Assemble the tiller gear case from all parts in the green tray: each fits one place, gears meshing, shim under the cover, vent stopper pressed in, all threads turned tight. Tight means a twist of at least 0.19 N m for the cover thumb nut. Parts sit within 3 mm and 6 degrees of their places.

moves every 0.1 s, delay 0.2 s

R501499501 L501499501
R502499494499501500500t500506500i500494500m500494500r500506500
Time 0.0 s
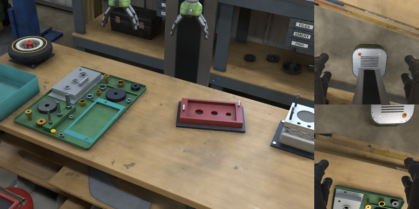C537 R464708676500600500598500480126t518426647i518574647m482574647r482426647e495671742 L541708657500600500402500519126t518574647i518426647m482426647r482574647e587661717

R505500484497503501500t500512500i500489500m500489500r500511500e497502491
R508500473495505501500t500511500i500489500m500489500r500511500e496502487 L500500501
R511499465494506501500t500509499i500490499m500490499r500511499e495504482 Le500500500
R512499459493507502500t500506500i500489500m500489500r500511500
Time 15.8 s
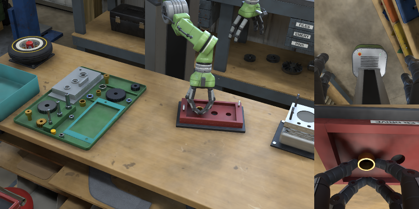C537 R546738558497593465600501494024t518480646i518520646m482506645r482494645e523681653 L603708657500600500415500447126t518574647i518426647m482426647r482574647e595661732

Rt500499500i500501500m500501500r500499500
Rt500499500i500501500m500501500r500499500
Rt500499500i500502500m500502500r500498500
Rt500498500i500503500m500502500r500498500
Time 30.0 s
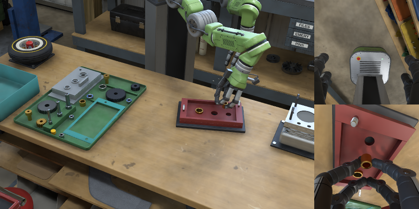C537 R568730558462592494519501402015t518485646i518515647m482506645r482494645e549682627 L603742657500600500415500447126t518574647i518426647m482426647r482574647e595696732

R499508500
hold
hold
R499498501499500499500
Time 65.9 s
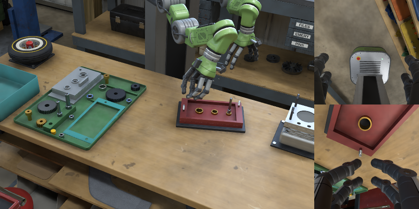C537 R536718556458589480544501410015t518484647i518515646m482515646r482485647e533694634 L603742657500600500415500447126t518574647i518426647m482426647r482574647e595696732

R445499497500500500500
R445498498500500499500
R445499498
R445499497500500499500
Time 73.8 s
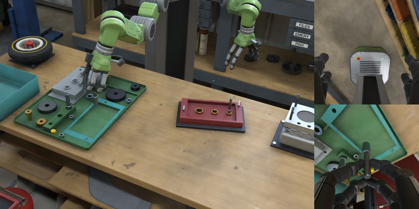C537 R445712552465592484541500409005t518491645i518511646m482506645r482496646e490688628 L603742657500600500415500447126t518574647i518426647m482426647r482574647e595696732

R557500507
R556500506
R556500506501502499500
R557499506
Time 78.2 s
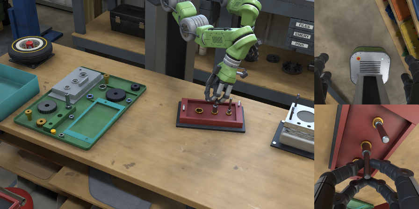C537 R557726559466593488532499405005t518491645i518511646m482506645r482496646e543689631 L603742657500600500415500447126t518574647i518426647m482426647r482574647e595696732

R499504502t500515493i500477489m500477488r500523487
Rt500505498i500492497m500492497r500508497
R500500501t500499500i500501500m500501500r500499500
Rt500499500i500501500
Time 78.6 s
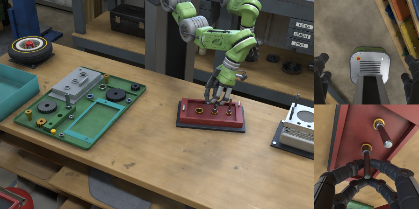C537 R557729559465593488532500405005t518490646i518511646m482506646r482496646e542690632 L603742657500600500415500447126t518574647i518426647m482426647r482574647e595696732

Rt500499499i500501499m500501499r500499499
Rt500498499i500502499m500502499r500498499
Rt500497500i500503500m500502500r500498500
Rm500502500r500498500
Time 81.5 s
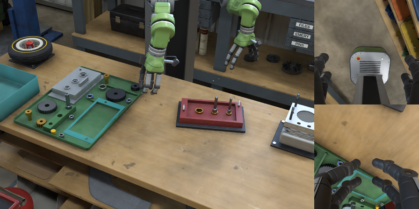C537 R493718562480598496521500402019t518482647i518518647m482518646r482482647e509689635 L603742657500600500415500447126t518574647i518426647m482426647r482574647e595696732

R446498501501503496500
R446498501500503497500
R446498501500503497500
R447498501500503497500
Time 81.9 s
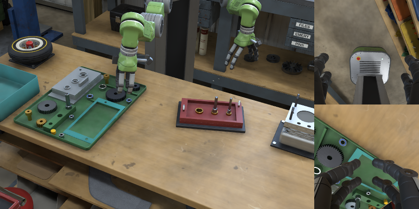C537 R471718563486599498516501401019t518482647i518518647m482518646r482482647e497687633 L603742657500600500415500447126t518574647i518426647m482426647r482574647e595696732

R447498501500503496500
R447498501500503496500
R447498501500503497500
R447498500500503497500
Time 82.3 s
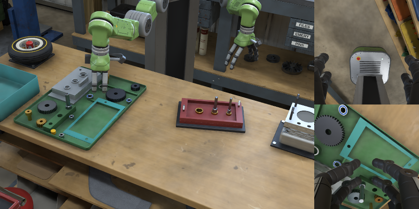C537 R449718564492600500512501401019t518482647i518518647m482518646r482482647e484683630 L603742657500600500415500447126t518574647i518426647m482426647r482574647e595696732

R448499500500502497500
R456501500499502497500
R466503500499502498500
R479506500
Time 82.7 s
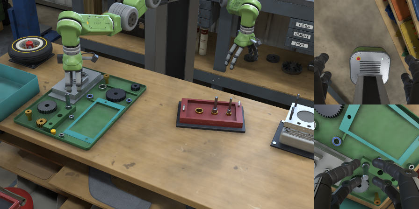C537 R429718564497600501509501400019t518482647i518518647m482518646r482482647e469674626 L603742657500600500415500447126t518574647i518426647m482426647r482574647e595696732

R489507501
R497506501
hold
hold
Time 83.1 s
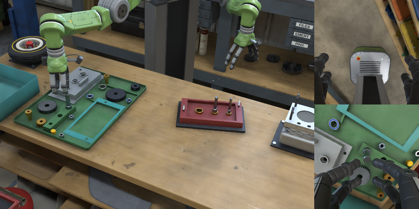C537 R416721564500600501507501400019t518482647i518518647m482518646r482482647e462666625 L603742657500600500415500447126t518574647i518426647m482426647r482574647e595696732

hold
hold
hold
hold
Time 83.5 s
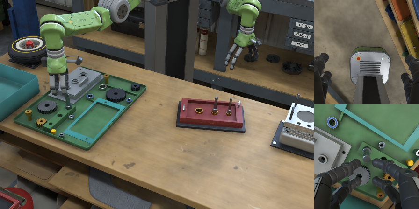C537 R416721564499600501507501400019t518482647i518518647m482518646r482482647e462666625 L603742657500600500416500447126t518574647i518426647m482426647r482574647e595696732

R502499501
hold
Re499481499
hold
hold
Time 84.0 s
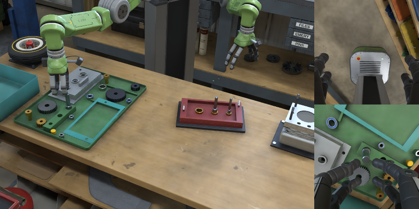C537 R416722564499600501507501400019t518482647i518518647m482518646r482482647e463666625 L603742657500600500415500447126t518574647i518426647m482426647r482574647e595696732

R500505502
R501512502
R501516503500501499500
R501516502
R500513502499500500500
R500510502
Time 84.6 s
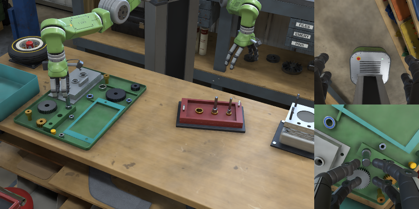C537 R416726564500600501506501400019t518482647i518518647m482518646r482482647e463667625 L603742657500600500415500447126t518574647i518426647m482426647r482574647e595696732

R500507502
R501505502
R501502502
hold
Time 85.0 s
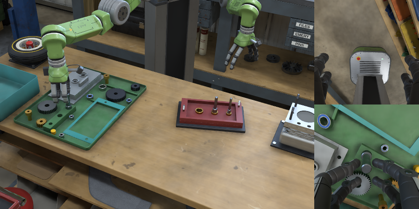C537 R416731564500600500506500400019t518482647i518518647m482518646r482482647e463668626 L603742657500600500415500447126t518574647i518426647m482426647r482574647e595696732

hold
Rt500503500i500497500m500498500r500503500
Rt500505500i500495500m500495500r500505500
Rt500505500r500505500
Rt500505500i500495500m500495500r500505500
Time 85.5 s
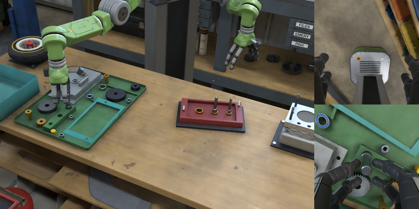C537 R416732564500600500506500400017t518484647i518516647m482517646r482484647e463669626 L603742657500600500415500447126t518574647i518426647m482426647r482574647e595696732

Rt500500499i500500499m500495500r500505500
Rt500499499i500500499m500495500r500505500
Rm500495500r500505500
Rm500495500r500505500
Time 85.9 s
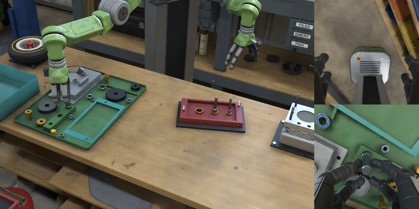C537 R416732564500600500506500400013t518486647i518515647m482512647r482489647e463669626 L603742657500600500415500447126t518574647i518426647m482426647r482574647e595696732

Ri500499500m500499499r500502499
Rt500509497i500487495m500488494r500513494
Rt500518492i500475488m500477486r500524486
Rt500522489i500469483m500470481r500530481
Rm500471482
hold
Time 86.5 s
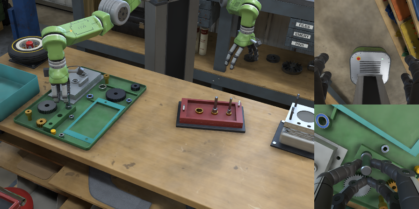C537 R416732564500600500506500400010t518487646i518513646m482506645r482495646e463669626 L603742657500600500415500447126t518574647i518426647m482426647r482574647e595696732

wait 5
R501495503
R501492503
R500490502
R500489501
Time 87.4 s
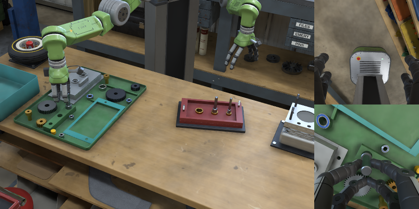C537 R416732564500600500506500400009t518488646i518512646m482505645r482495646e463669626 L603742657500600500415500447126t518574647i518426647m482426647r482574647e595696732

R501486502
R501483502
R501480502
R502478502
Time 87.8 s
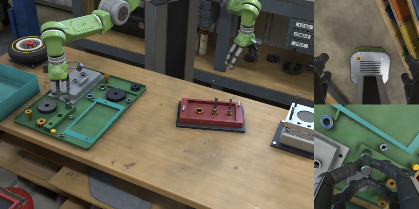C537 R416727564500600500506500400009t518488646i518512646m482505645r482495646e463669626 L603742657500600500415500447126t518574647i518426647m482426647r482574647e595696732

R509475502
R518474502500499500500
R533478502501497500500
R546485502501495499500
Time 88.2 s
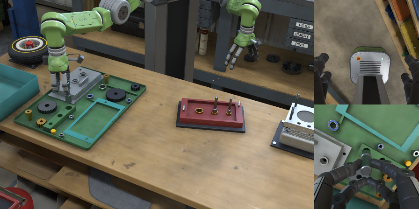C537 R418718564500600500506500400009t518488646i518512646m482505645r482495646e463668626 L603742657500600500415500447126t518574647i518426647m482426647r482574647e595696732

R554493501501495499500
R557497501500495499500
R558499501501495499500
R558499502501495499500
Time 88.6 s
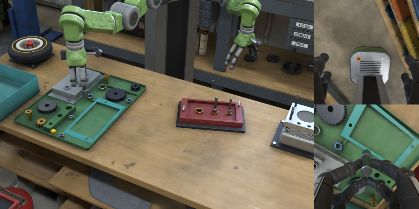C537 R434713564500600500512500401009t518488646i518512646m482505645r482495646e472674627 L603742657500600500415500447126t518574647i518426647m482426647r482574647e595696732

R558499502501495500500
R558499502501495499500
R559499501501494499500
R558499501501494499500
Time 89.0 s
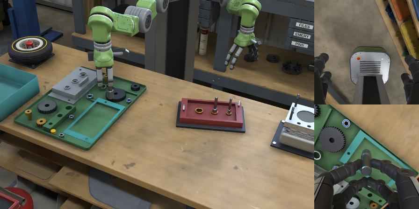C537 R457713563499600499519500402009t518488646i518512646m482505645r482495646e486679629 L603742657500600500415500447126t518574647i518426647m482426647r482574647e595696732

R558499501501495499500
R558499501500495499500
R558499501500495499500
R557498502500495500500
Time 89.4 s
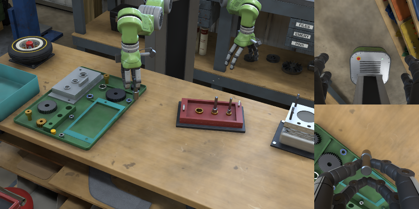C537 R484713562500600500527500404009t518488646i518512646m482505645r482495646e497678632 L603742657500600500415500447126t518574647i518426647m482426647r482574647e595696732

R557498502500495500500
R557499501500495499500
R556499501500495499500
R556498501500495499500
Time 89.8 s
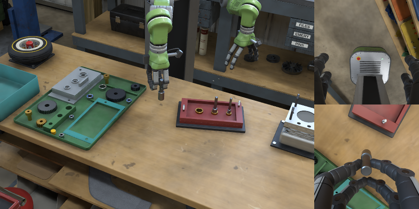C537 R505713561499600500533500406009t518488646i518512646m482505645r482495646e508679633 L603742657500600500415500447126t518574647i518426647m482426647r482574647e595696732

R557499501500495499500
R555501501500495499500
R544508502500496499500
R530515502500497499500
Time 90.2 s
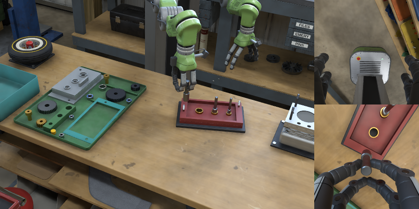C537 R532714560500600500541501409009t518488646i518512646m482505645r482495646e519679631 L603742657500600500415500447126t518574647i518426647m482426647r482574647e595696732

R514517502
R504514501
R499507501499500500500
hold
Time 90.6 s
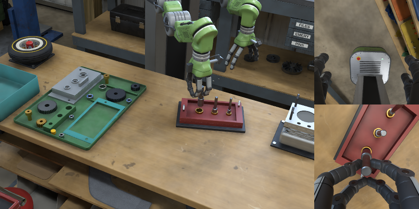C537 R543720559500600501544501410009t518488646i518512646m482505645r482495646e525683630 L603742657500600500415500447126t518574647i518426647m482426647r482574647e595696732

R500498502
hold
R500499502
R500504502
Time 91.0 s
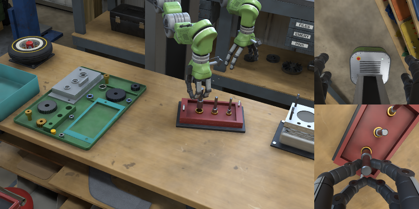C537 R542722559500600500544500410009t518488646i518512646m482505645r482495646e525685630 L603742657500600500415500447126t518574647i518426647m482426647r482574647e595696732

R500508502
R500508502
R500505501e500502501
R500504502e499501500
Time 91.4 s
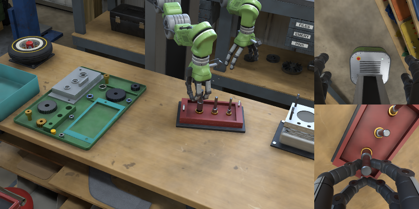C537 R542724560500600500544500410009t518488646i518512646m482505645r482495646e525687630 L603742657500600500415500447126t518574647i518426647m482426647r482574647e595696732

R500504502e500502500
Re500502500
hold
hold
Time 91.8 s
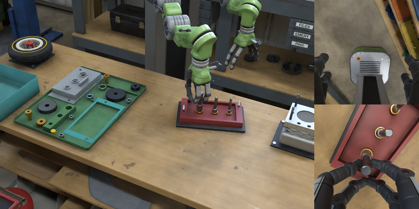C537 R542727560500600500544500410009t518488646i518512646m482505645r482495646e525688631 L603742657500600500415500447126t518574647i518426647m482426647r482574647e595696732

hold
hold
R500499501
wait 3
R499502502
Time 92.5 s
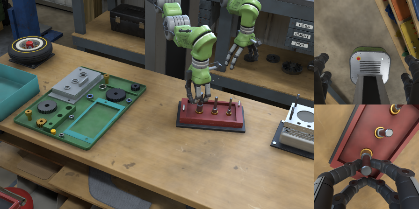C537 R542727560500600500544500410009t518488646i518512646m482505645r482495646e525688631 L603742657500600500415500447126t518574647i518426647m482426647r482574647e595696732

R499506502
R500506502
R501503501t500516493i500477489m500478488r500522487
R500501501t500506498i500492497m500492497r500508497
Rt500499500i500501500m500501500r500499500
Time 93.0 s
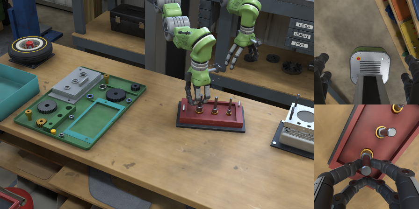C537 R542729560500600500544500410009t518488646i518512646m482505645r482495646e525689631 L603742657500600500415500447126t518574647i518426647m482426647r482574647e595696732

Rt500499500i500501500r500499500
Rt500498499i500501499m500501499r500499499
R500499502t500498499i500501499m500502499r500498499
Rt500497500i500503500m500503500r500497500
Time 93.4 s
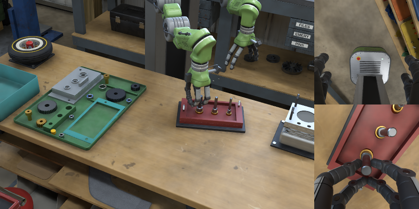C537 R542730560500600500544500410014t518485646i518515646m482507646r482493646e525690631 L603742657500600500415500447126t518574647i518426647m482426647r482574647e595696732

Rt500498500i500503500
Rt500500501i500502500m500502500r500498500
Ri500500501m500506500r500492500
Rt500500501m500507501r500492501
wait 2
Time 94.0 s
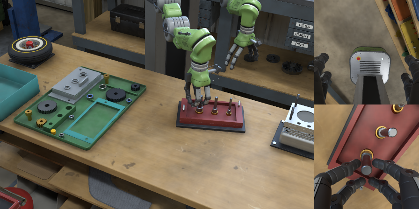C537 R542730560500600500544500410019t518483646i518518646m482511645r482489646e525690631 L603742657500600500415500447126t518574647i518426647m482426647r482574647e595696732

R500491501
R500481501i500501500
R500473501m500501500
R500471502
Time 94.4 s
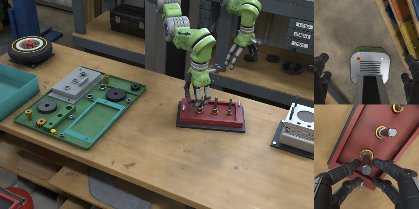C537 R542730560500600500544500410018t518483647i518517647m482517646r482483647e525689631 L603742657500600500415500447126t518574647i518426647m482426647r482574647e595696732

R500480502
hold
R500499501
hold
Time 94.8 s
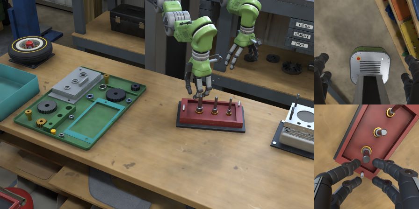C537 R542719560500600500544500410019t518483647i518518647m482517646r482483647e525683630 L603742657500600500415500447126t518574647i518426647m482426647r482574647e595696732

hold
hold
B500504501
B499516502
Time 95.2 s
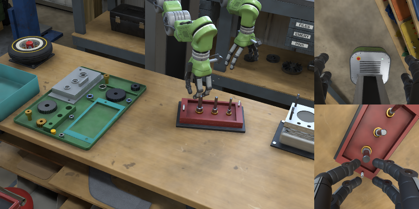C537 R542719560500600500544500410019t518483647i518518647m482518646r482483647e525683630 L603742657500600500415500447126t518574647i518426647m482426647r482574647e595696732

B498529503
B497536503
Re499496502 B497530503
B498516501
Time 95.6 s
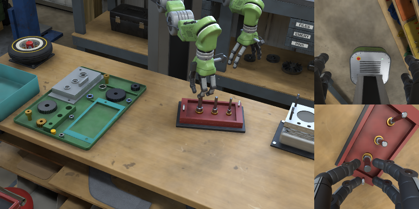C537 R548719563500600501544500410019t518483647i518518647m482518646r482483647e530683633 L609742661500600501416501446126t518574647i518426647m482426647r482574647e600696736

hold
hold
hold
hold
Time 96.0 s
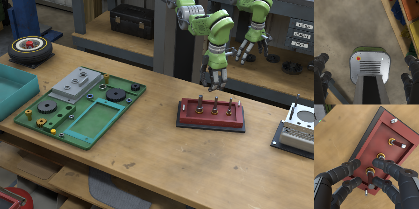C537 R556718569499600500545500411019t518483647i518518647m482518646r482483647e537682639 L616742667499600500416499446126t518574647i518426647m482426647r482574647e607696741

hold
hold
hold
hold
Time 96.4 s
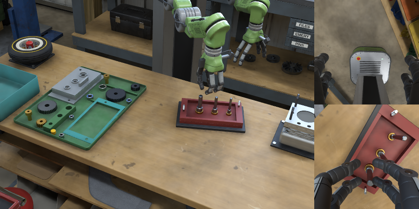C537 R554719568500600500545500411019t518483647i518518647m482518646r482483647e537682638 L615742666500600500416500446126t518574647i518426647m482426647r482574647e606696741

hold
hold
R492494505499499501500t500494500i500505500m500505500r500494500
R483489511499498502500t500492500i500508500m500508500r500492500
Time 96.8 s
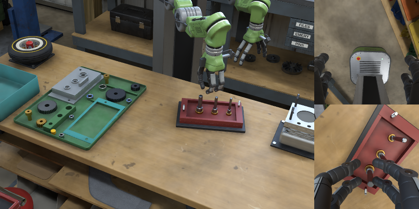C537 R554719568500600500545500411019t518483647i518518647m482518646r482483647e537682638 L615742666500600500416500446126t518574647i518426647m482426647r482574647e606696741

R472490516498498504500i500507500
R463495519497497505500
R456499522497496506500r500498500
R452500523497495506500
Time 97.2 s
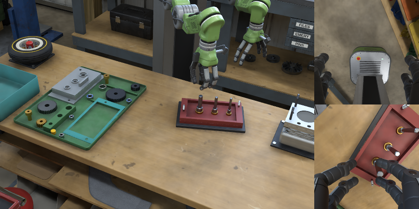C537 R546716572496600498547500412034t518475647i518525647m482524646r482476647e534681643 L615742666500600500416500446126t518574647i518426647m482426647r482574647e606696741

R450500523497495506500
R450500523497496507500
R450500523497496507500
R450499522497495507500
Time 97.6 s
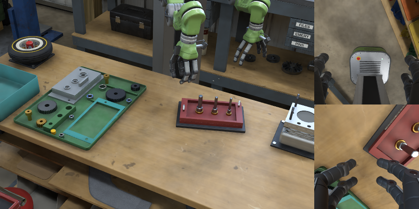C537 R526716582489599492553499415035t518475647i518526647m482525646r482475647e527685655 L615742666500600500416500446126t518574647i518426647m482426647r482574647e606696741

R449499516496495507500
R449500511496495507500
R450503515496496507500
R452507522496496506500
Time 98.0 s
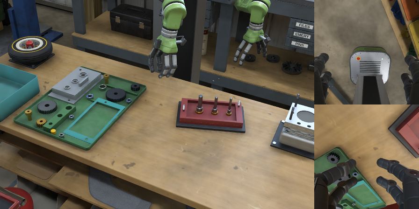C537 R506716590481597485559499419035t518475647i518526647m482525646r482475647e521690666 L615742666500600500416500446126t518574647i518426647m482426647r482574647e606696740

R456514526496496506500
R461522526496496506500
R472527520497497504500
R482528513498498503500
